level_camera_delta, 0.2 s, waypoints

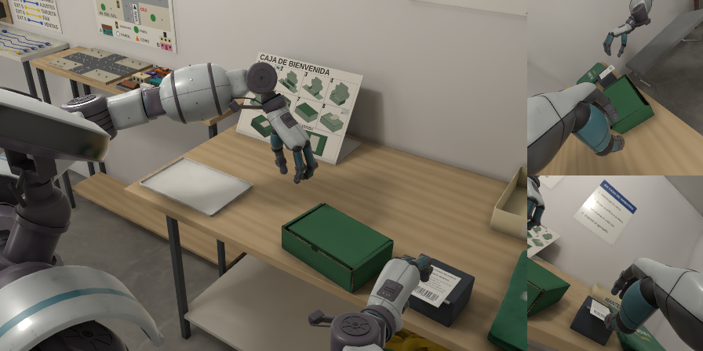R 283 758 797, 49 67 56, 43 -75 51, 44, tips 22 26 153, 30 90 155, 6 91 154. L 64 728 1202, 5 100 5, -69 0 72, 34, tips 21 -31 154, 30 -85 155, 6 -86 154. Base. Camera 898, -1 52 85, 100 1 0

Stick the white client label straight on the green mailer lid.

R501502501500500500499t500501500i500500500m500498500 L500500500500500500501t500500500i500500500m500500500 B500500500
